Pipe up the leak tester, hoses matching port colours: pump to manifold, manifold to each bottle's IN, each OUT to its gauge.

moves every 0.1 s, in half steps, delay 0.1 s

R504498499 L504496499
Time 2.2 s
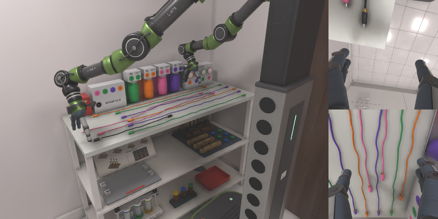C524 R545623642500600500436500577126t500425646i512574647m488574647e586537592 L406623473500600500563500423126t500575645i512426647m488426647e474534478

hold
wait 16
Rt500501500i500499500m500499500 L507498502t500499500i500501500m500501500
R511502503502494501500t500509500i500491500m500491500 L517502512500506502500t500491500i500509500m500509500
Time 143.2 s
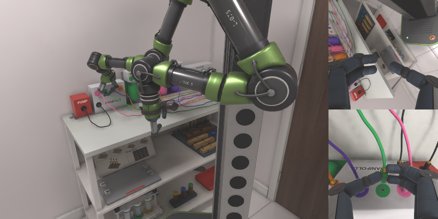C524 R412617577485598516425500434006t500490627i512513631m488513631e489556528 L494597440520577561481564425021t500520630i512482631m488482631e563546380

R489498521
R490498517
R491498515
R491498515
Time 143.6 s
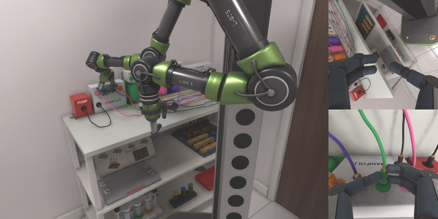C524 R410617580486598516424500435006t500490627i512513631m488513631e485554530 L494597440520577561481564425021t500520630i512482631m488482631e563546380

R490498519
R487498524
R481498531t500510494i500489494m500489494
R476498537t500512493i500488493m500488493
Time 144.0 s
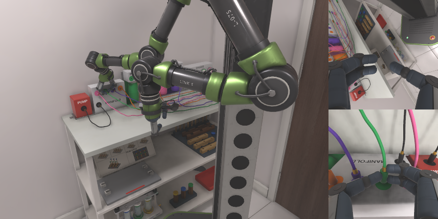C524 R409617582486598516424500435005t500490626i512513631m488513631e483553532 L494597439520577561481564425021t500520630i512482631m488482631e563546380

R476496535t500513492i500487492m500487492
R483498525
R491498513
R498498500
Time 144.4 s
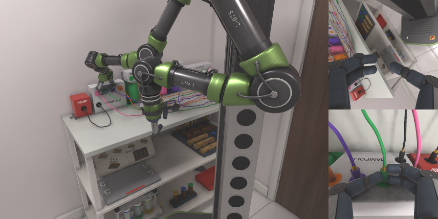C524 R408617583486598516424500434005t500491626i512513630m488513631e482552532 L495597439520577561481564425021t500520630i512482631m488482631e563546380

R503498495
R504498493
R504498493
R505498495
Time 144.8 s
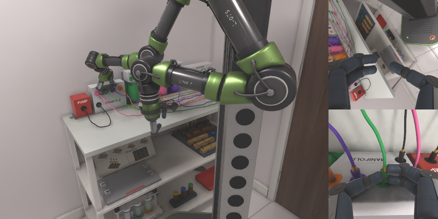C524 R408617583486598517424500435005t500491626i512513630m488513631e483553531 L494597441520577561481564425021t500520630i512482631m488482631e563546381

Rt500511494i500488494m500488493
Rt500512493i500487493m500487492
hold
hold
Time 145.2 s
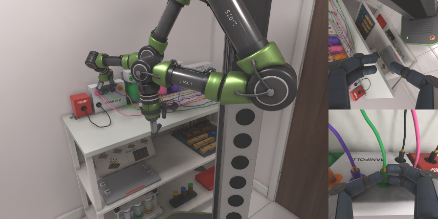C524 R408617583486598517424500435005t500490626i512513631m488513631e483553531 L494597440520577561481564425021t500520630i512482631m488482631e563546380

Rt500507496i500491495m500491494
Rt500498500i500499498m500499497
Rt500491503i500505500m500505499
Rt500490503i500506500m500506500
Rt500490503i500507500m500507501
Rt500495501i500503500m500503500
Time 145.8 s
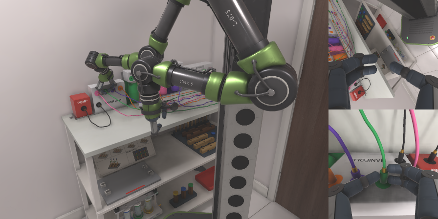C524 R409617582486598516424500435017t500482629i512517631m488517630e484553531 L494597440520577561481564425021t500520630i512482631m488482631e563546380

Rt500499500m500501500
R504496499 L500500498
R510484489500498500500 L492504492497504503500
R519472477 L480508484491508506500
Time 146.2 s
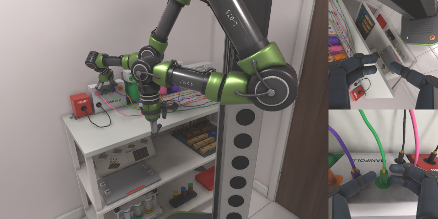C524 R409616582486598516424500435022t500480629i512519631m488519630e484554531 L494597440520577561481564425021t500520630i512482631m488482631e563546381

R538462456496494501500 L463514474483514514500
R558460436495490503500 L450518465478518520500
R578466417491486504500 L439522460475522525500
R588472406489482505500 L436524456476524527500
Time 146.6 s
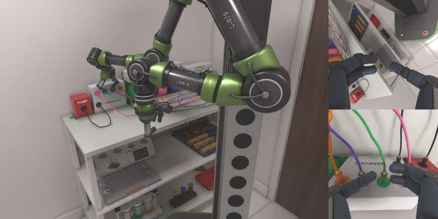C524 R416610574484598514427498432022t500480629i512519631m488519630e496559525 L486600435518584551470554422021t500520630i512482631m488482631e559549384

R591480401486480503500 L434526457476526529500
R591486401484478504500 L434526457477528530500
R592490403484476504500 L434524457479528532500
R592490403483474504500 L434522457481528533500
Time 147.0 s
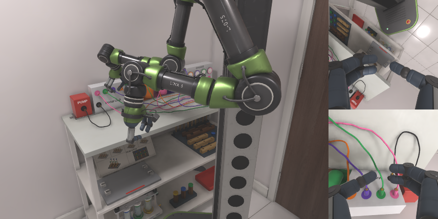C524 R431607557480598504436490424022t500480629i512519631m488519630e516564518 L474605427510593536449536422021t500520630i512482631m488482631e557551387

R593490403481472505500 L436522458484528535500
R593490403477470506500 L437522460486528536500
R593492403476468504500 L443518462488526534500
R592490403474466502500 L451516467491524529500
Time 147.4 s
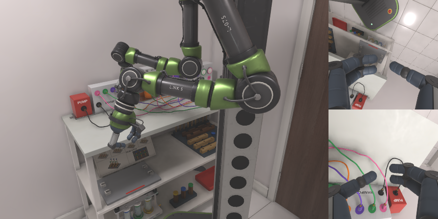C524 R447605539477597489451479416022t500480629i512519631m488519630e537563513 L462609420496596527431517430021t500520630i512482631m488482631e559551392

R590490404474464502500 L463510476493518522500
R590488406471464501500 L476506485496514516500
R589486408471464501500 L488502493
R589484408471464499500 L495502497499502504500
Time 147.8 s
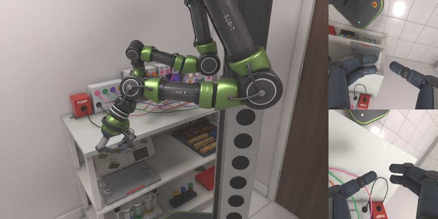C524 R464603522481593469470465411022t500480629i512519631m488519630e555559511 L456611416487596524422505438021t500520630i512482631m488482631e561550396

R589484408470464497500
R591484410470464495500 L500500500500500502500
R593484409472464495500
R591484412472466495500
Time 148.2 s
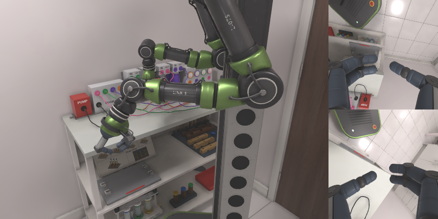C524 R480600505491586451488450414022t500480629i512519631m488519630e570552514 L455611415486596524421503438021t500520630i512482631m488482631e561550396

R587486417476470496500
R577488428480476495500
R558492444484482496500
R540496463489488497500
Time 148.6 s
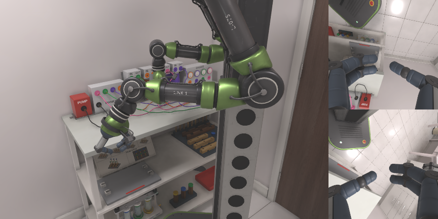C524 R495598490504579439502439421022t500480629i512519631m488519630e579546525 L455611415486596524421503438021t500520630i512482631m488482631e561550396

R522498480
hold
L500500500
hold
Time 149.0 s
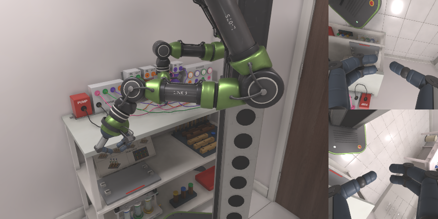C524 R499597487507577436504436423022t500480629i512519631m488519630e580545529 L455611415486596524421503438021t500520630i512482631m488482631e561550396

hold
B500499498
B498496490
B495491480
